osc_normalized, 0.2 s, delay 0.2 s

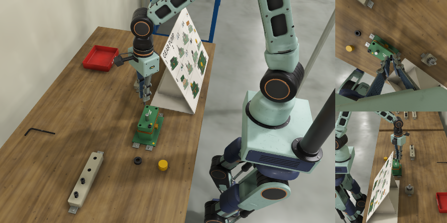R 465 10 154, 1 0 -100, 76 -65 1, 12. Base. Camera 254 703 822, 12 -68 -72, -98 -21 3

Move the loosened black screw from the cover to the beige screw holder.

[0.123, 0.285, 0.004, 0.000, 0.000, 0.086, 1.00, 0.000, 0.000, 0.000]
